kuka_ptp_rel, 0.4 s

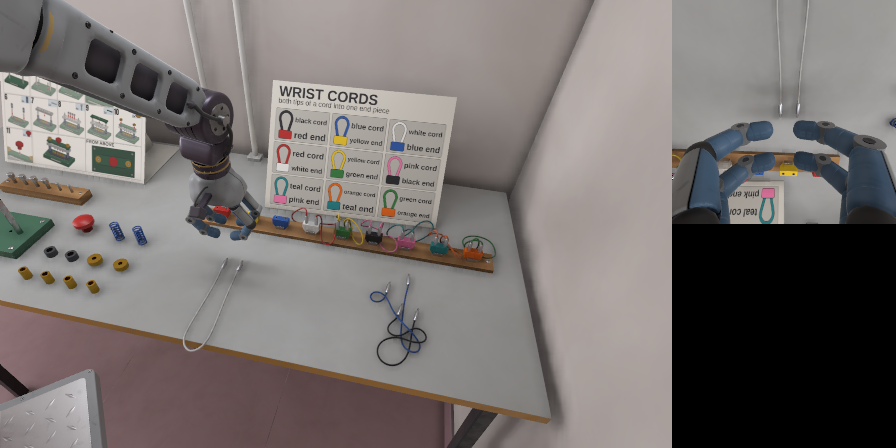R joints -38 18 113 1 46 -106, 700 305 106, 4 5 -100, -80 60 0, 19, tips 19 -18 131, 18 17 130, -18 17 131, -18 -17 130. Torso joints 300. Camera 601 -259 622, 38 63 -67, 87 -49 3

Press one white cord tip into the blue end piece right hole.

PTP_REL {A1 -2.28, A2 2.70, A3 7.40, A4 -0.06, A5 -10.83, A6 4.28}
GRIP(19.0)
